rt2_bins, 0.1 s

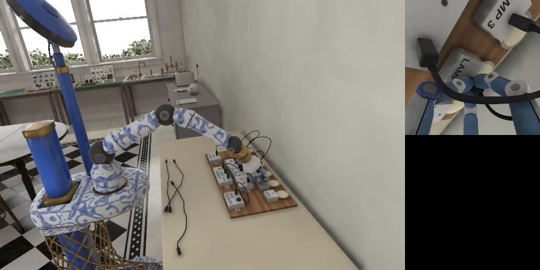R 784 -80 60, 56 4 -83, 82 9 56, 5, tips 0 -8 145, 11 3 144, -11 3 145. Base. Camera 387 -1110 750, 11 92 -38, 98 -15 -9

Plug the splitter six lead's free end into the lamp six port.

0 127 128 126 128 128 128 255 128 128 128 127 128 127 128 128 127 128 128 128
